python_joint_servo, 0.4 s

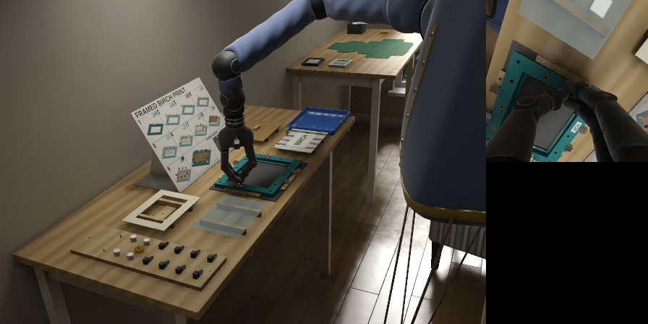R joints 88 53 -108 113 -73 -9 135, 651 -323 52, 0 0 -100, 97 25 0, 0, tips 0 -8 176, 15 2 177, -15 4 177. Torso joints 812. Base. Camera 228 1042 773, 26 -87 -43, -96 -26 -6
arm.servo_j([1.542, 0.925, -1.887, 1.976, -1.271, -0.153, 2.351])
arm.gripper.move(0.000)
arm.move_thumb(0.000, -0.008, 0.176)
arm.move_index(0.015, 0.002, 0.177)
arm.move_middle(-0.015, 0.004, 0.177)
torso.move(0.812)
base.move(0.000, 0.000, 0.000)

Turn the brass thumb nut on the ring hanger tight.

arm.servo_j([1.512, 0.924, -1.857, 1.968, -1.284, -0.151, 2.841])
arm.move_thumb(0.000, 0.003, 0.171)
arm.move_index(0.015, -0.004, 0.175)
arm.move_middle(-0.015, -0.004, 0.174)
